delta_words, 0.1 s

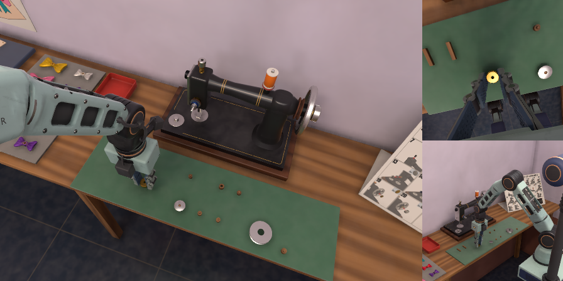R -131 704 327, 2 100 3, 95 -1 -31, 24. Base. Camera 750, 5 84 54, 100 -6 0

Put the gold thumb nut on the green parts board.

R left 2 down 12 near 2 tipnear 2 cw 1 tipleft 1 close 24 B500500500
